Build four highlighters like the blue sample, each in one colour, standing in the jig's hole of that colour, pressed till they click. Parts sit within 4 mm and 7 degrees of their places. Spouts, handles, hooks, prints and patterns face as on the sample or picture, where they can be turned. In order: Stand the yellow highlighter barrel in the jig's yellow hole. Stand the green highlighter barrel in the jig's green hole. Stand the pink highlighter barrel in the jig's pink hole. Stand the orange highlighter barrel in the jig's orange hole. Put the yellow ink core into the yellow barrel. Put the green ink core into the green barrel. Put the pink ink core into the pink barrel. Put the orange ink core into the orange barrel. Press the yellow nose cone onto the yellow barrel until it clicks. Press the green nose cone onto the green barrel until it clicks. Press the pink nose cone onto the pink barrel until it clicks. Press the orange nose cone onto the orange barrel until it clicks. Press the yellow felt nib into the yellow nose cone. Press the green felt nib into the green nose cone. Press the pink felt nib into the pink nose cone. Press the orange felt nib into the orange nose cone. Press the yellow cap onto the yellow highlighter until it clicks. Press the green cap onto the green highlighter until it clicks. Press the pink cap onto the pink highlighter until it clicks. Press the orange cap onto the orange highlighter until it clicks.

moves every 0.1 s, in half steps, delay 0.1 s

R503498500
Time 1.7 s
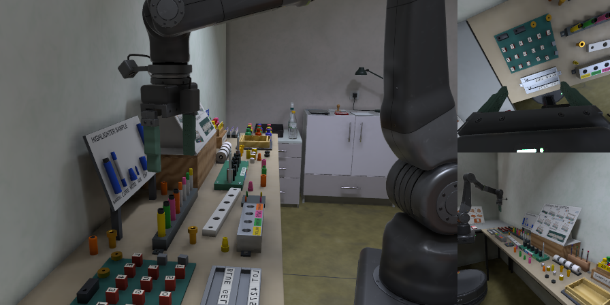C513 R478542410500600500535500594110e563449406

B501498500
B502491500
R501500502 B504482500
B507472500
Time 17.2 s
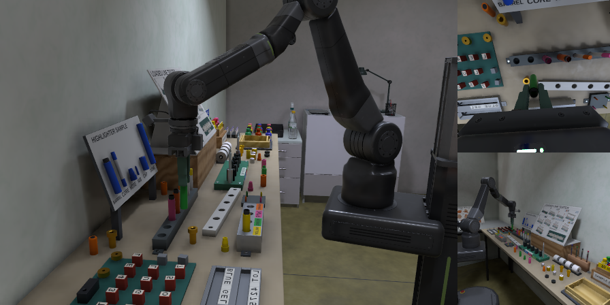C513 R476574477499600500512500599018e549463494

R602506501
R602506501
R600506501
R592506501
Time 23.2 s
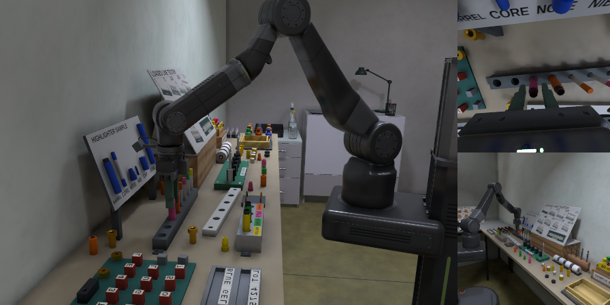C513 R464592489500600500512500599033e534473495

hold
hold
R501498502498500501494
hold
R503498500
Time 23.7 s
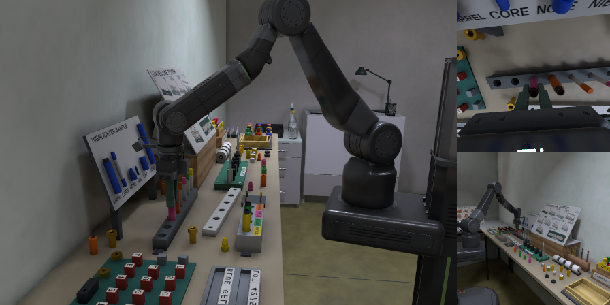C513 R464592489500600500512500599018e534473495

hold
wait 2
R501482502
R501462502
R504444502
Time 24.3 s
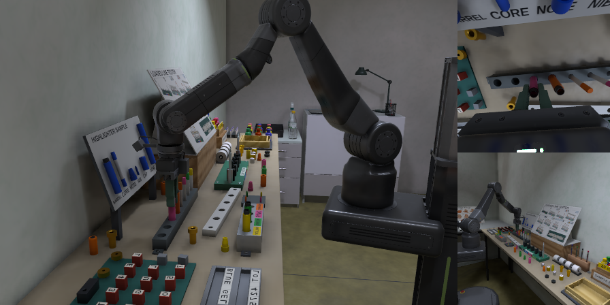C513 R464591489500600500512500599018e535473496

R510432500
R531434501
R558446503
R581472503
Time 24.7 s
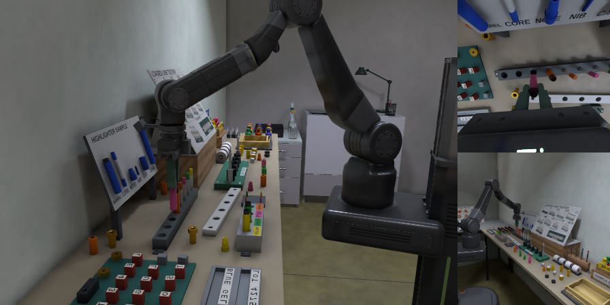C513 R467578489500600500512500599018e543466498

R594494503
R599506504
R602506504
R602506504
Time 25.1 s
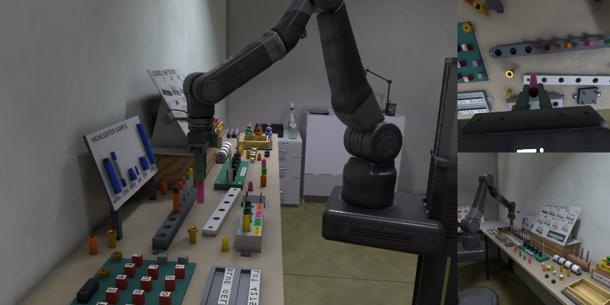C513 R486575490499600500512500599018e557457500

R599506504
R592506504
R582506504
R555512503
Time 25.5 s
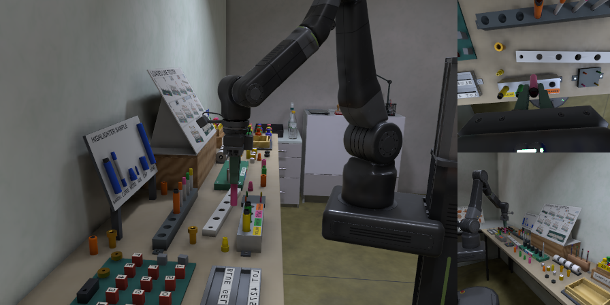C513 R507577490499600500512500599018e571452503

R530516502
R513512500
hold
hold
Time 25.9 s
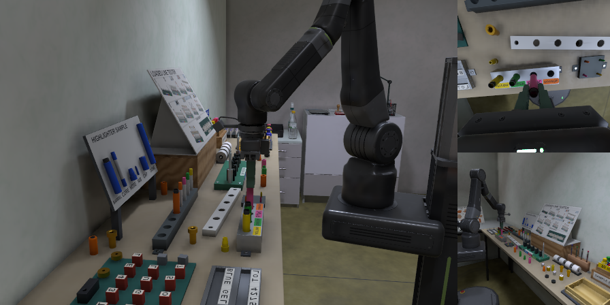C513 R516580490500600500512500599018e575450503

hold
hold
hold
R498500501
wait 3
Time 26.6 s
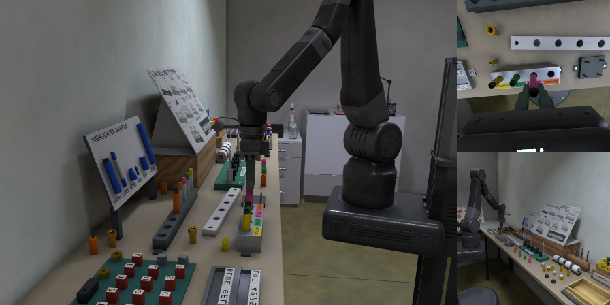C513 R515580490500600500512500599018e574451503

R501508502
R501518502
R501522502
R501524502
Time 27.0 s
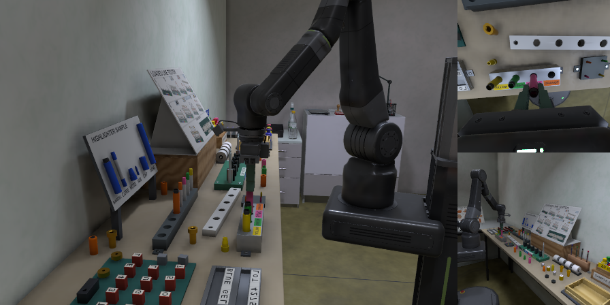C513 R515582490500600500512500599018e573451502

R501534502
R501542502
R501536502
R501524502500500500516
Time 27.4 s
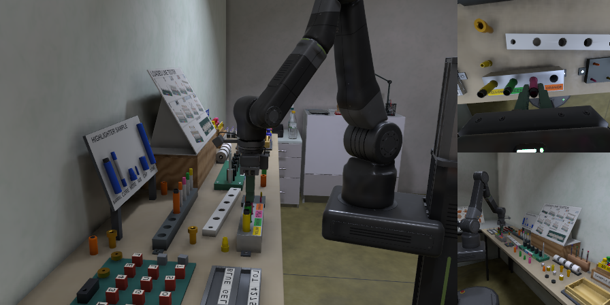C513 R515591491500600500512500599018e565454498

hold
R501502502
hold
hold
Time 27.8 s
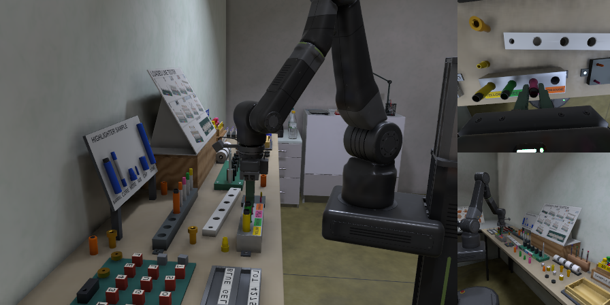C513 R515592491500600500512500599030e564455498

hold
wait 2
R501480502
R500460500
R492446503
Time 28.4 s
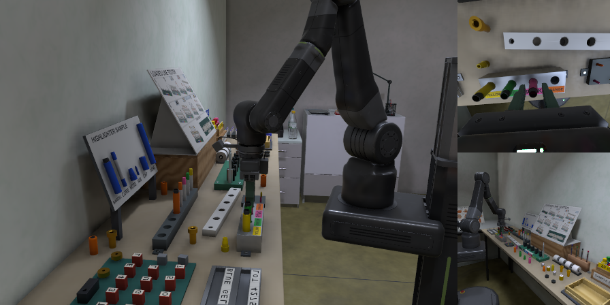C513 R515591491500600500512500599034e565454498

R479446506
R450464511
R420486517
R403498522
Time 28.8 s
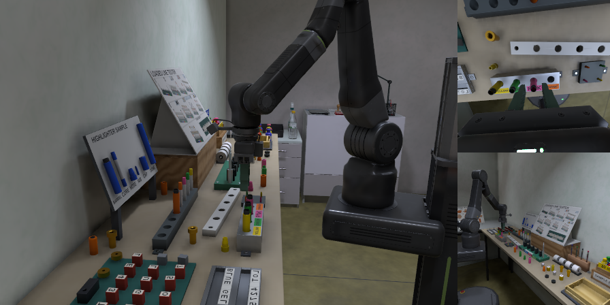C513 R510581492500600500512500599034e569452502

R397500524
R394498524
R396496523501500502500
R402496521
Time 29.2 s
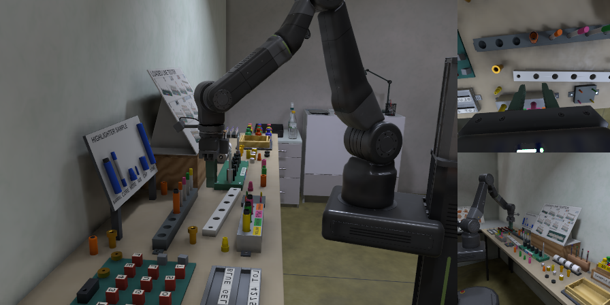C513 R487580497500600500512500599034e554459502

R412498521
R434500516
R460502511
R484502505
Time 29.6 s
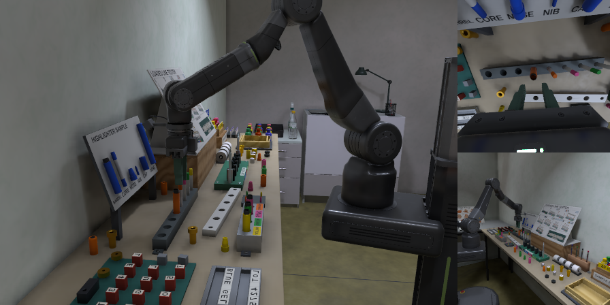C513 R467580501500600500512500599034e542466503

hold
R503498500
hold
hold
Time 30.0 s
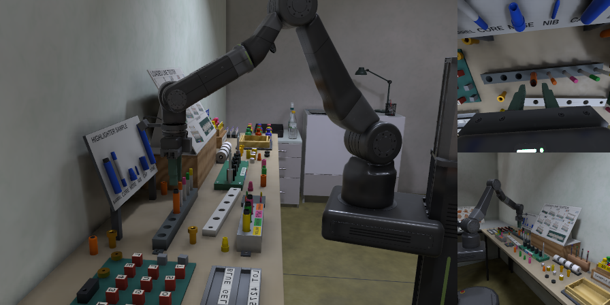C513 R465581501500600500512500599034e540467503

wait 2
R506496501
hold
R503498500
hold
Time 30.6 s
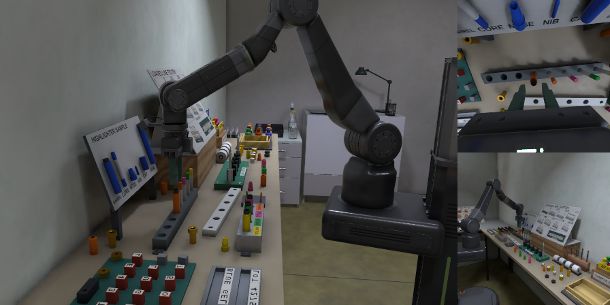C513 R465580501500600500512500599034e540467503

hold
R504512502
R504526502
R501536502
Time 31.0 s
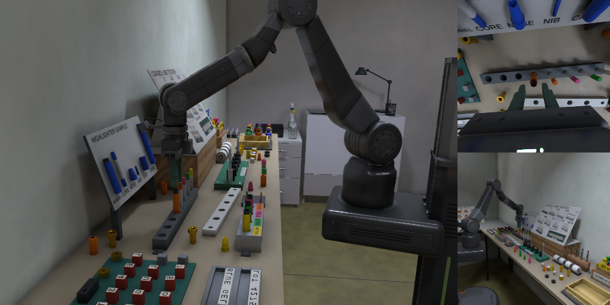C513 R465583501500600500512500599034e540467502

R501540502
R503536500
R503528500
R503514500
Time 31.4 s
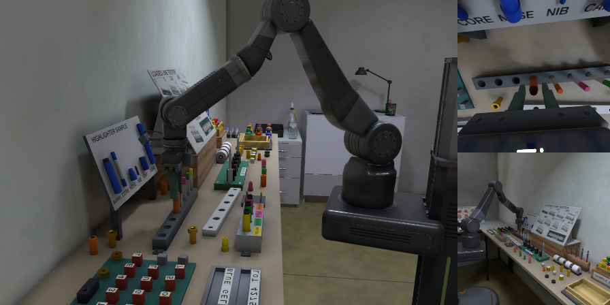C513 R465591501500600500512500599034e535471501

hold
hold
R501498502500500500480
hold
hold
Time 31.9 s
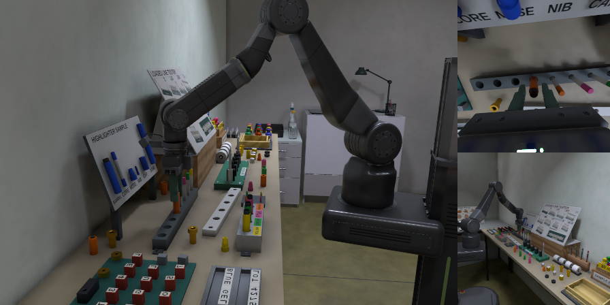C513 R465592501500600500512500599034e534472501

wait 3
R503498500500500500495
hold
hold
R503482500
R503464500
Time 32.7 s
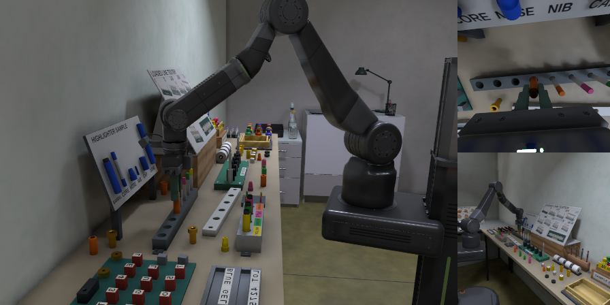C513 R465592501500600500512500599018e534472501

R504442502
R510432503
R531434504
R556448504
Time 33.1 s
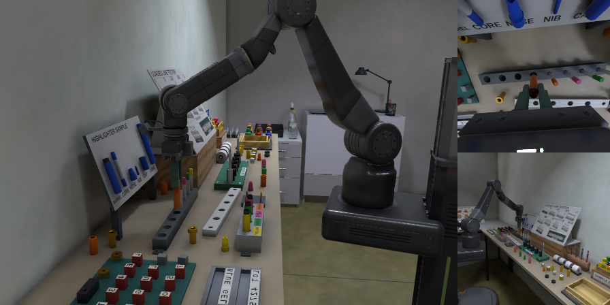C513 R466581501500600500512500599018e540467503

R581472503
R595494505
R601504505
R601506505
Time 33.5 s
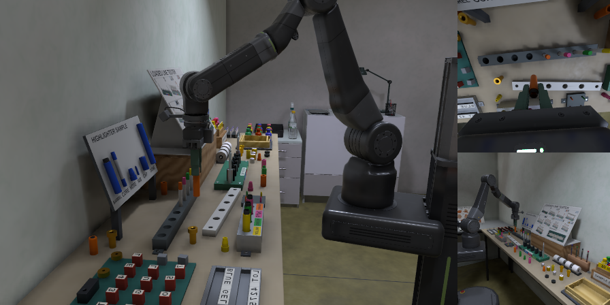C513 R482575502500600500512500599018e554458505

R601506505
R599506504
R593506506
R581508506
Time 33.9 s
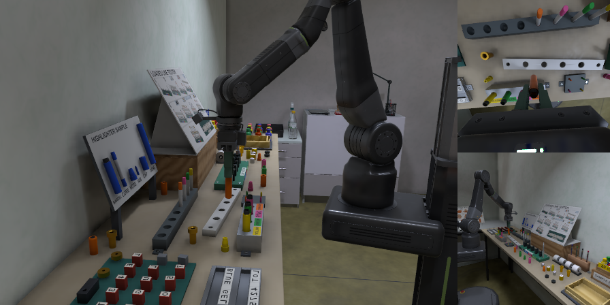C513 R506577503500600500512500599018e572451507

R555512503
R531516501
R511512501
hold
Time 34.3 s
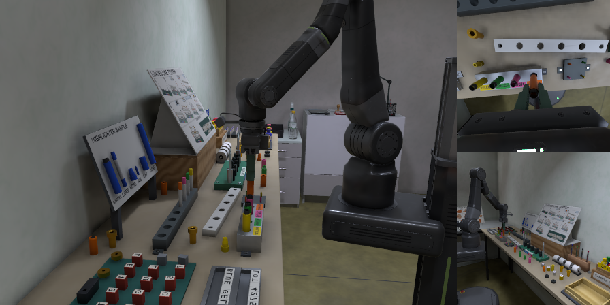C513 R517579503500600500512500599018e576450508

R501500502
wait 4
R500500500
hold
hold
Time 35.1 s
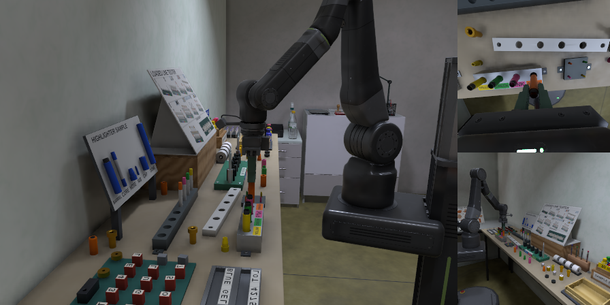C513 R517580503500600500512500599018e575450508

hold
R500508500
R500518500
R501522502
R501524502
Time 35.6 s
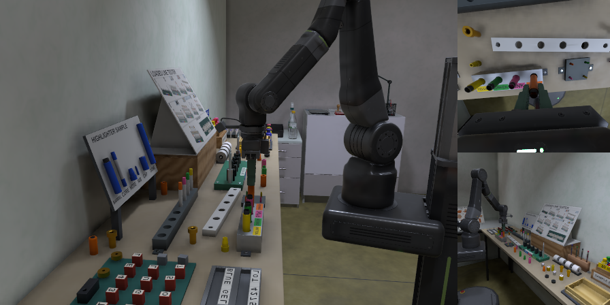C513 R517583503500600500512500599018e573450507

R501532502
R501540502
R500536500
R500524500498500501516
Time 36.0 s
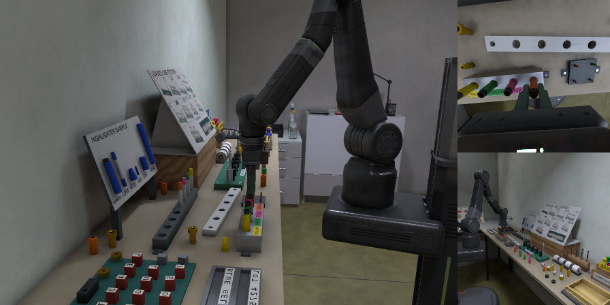C513 R517591503500600500512500599018e565453504

R501512502
hold
hold
hold
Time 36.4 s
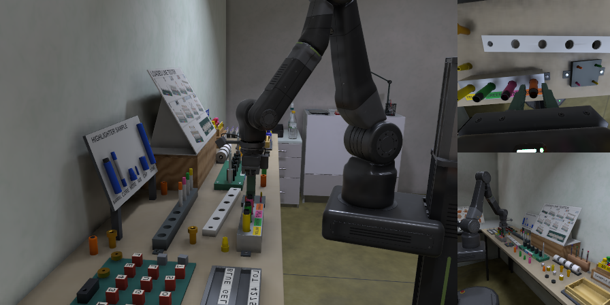C513 R517593503500600500512500599034e564454504

hold
hold
hold
R501480502
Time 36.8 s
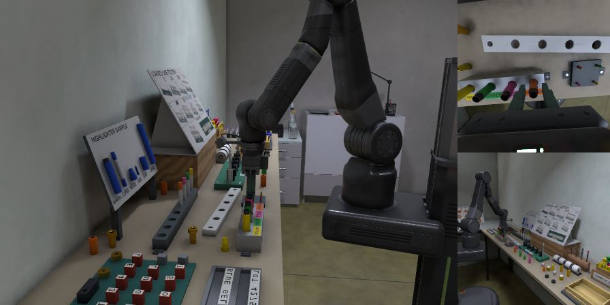C513 R517593503500600500512500599034e564454503

R501458502500500500495
R495446507
R484446518
R461464541
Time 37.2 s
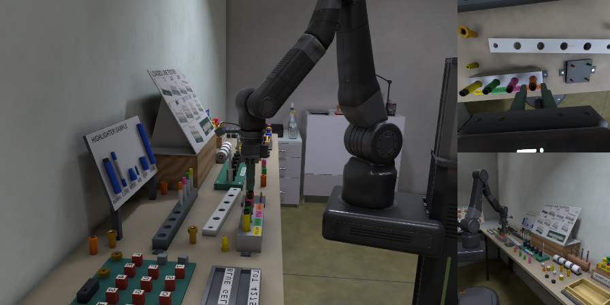C513 R516584504500600500512500599029e570451506

R441486561
R427496572
R422496576
R424496578
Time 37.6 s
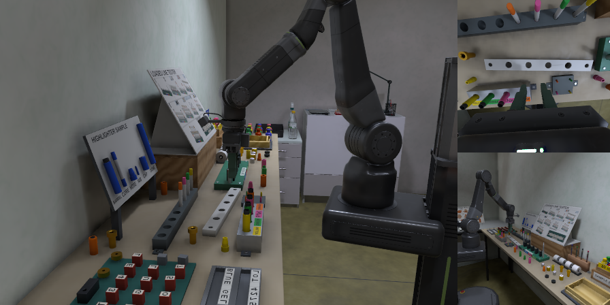C513 R502580518500600499512501599029e566453511

R425496579
R422496579
R424496578
R428496574
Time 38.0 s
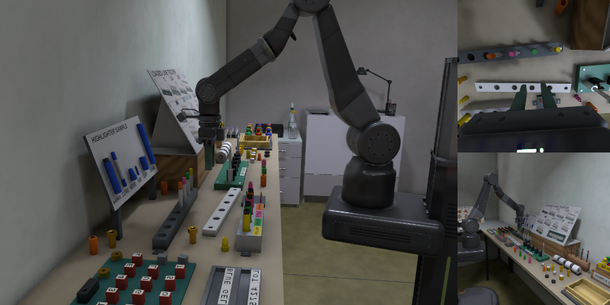C513 R484579535500600499512501599029e553458518

R435496566
R453500550
R471502531
R487500513
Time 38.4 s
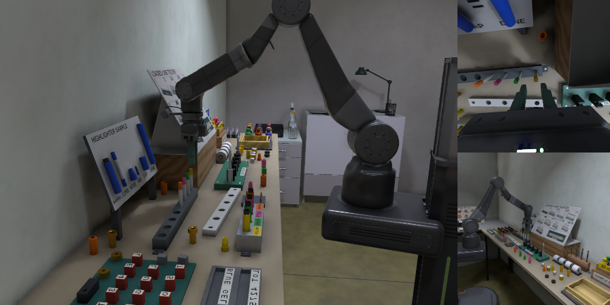C513 R472579548500600499512501599029e542464524

R498498504
hold
hold
hold
hold
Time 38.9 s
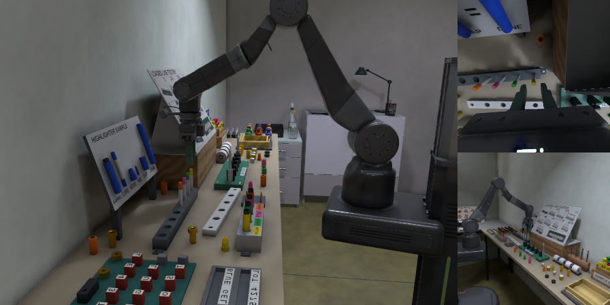C513 R470579549500600500512500599029e541465525

hold
R503498498
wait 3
R501514502
R503528500
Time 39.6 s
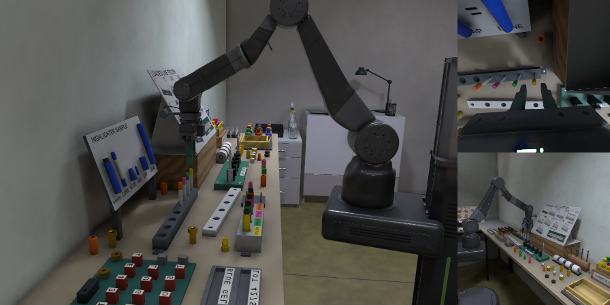C513 R471580549500600500512500599029e541465525

R503532500
R503526500
R501514502
hold
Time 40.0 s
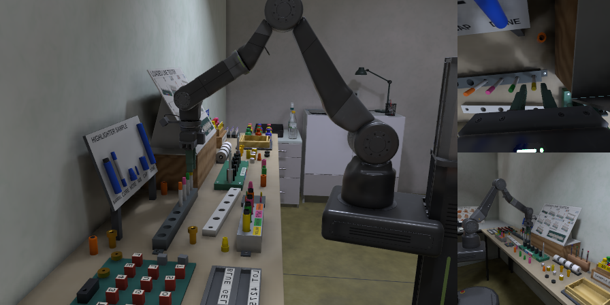C513 R471586549500600500512500599029e538468525

hold
R502498499500500500480
hold
hold
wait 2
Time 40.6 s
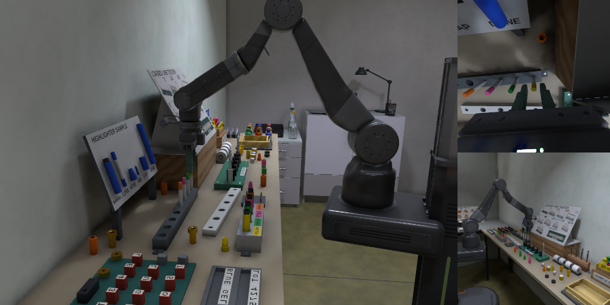C513 R471586549500600500512500599014e538468525

hold
hold
R503500500500500500497
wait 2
R503480500
R502460499
R503436498
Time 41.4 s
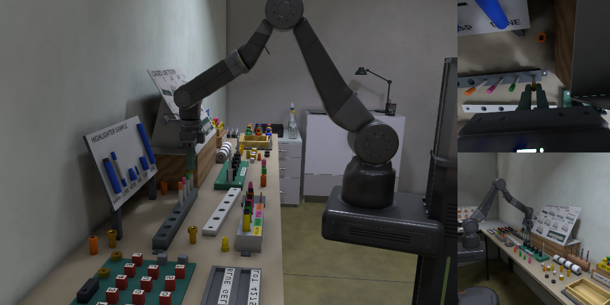C513 R471584549500600500512500599010e538467525

R507424489
R520428464
R532444437
R543466418
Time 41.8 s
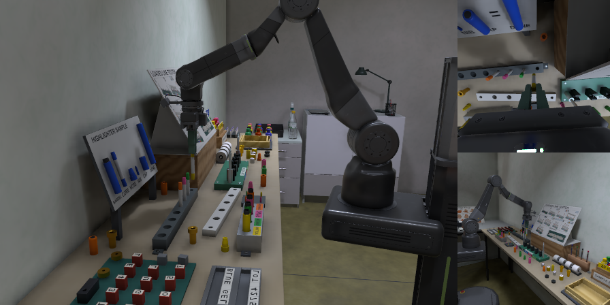C513 R473569543500600500512500599010e547461523

R548482409
R549488403500500500500
R549490403
R549490406
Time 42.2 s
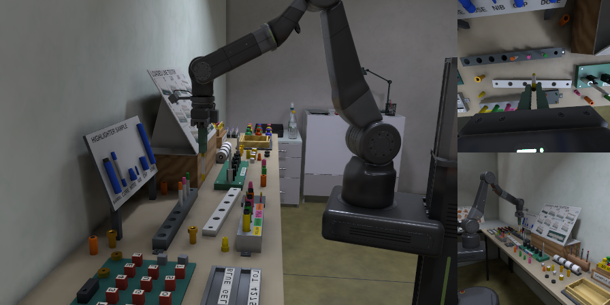C513 R483565523500600500512500599010e559455515

R549490406
R550490405
R550490405
R549490406
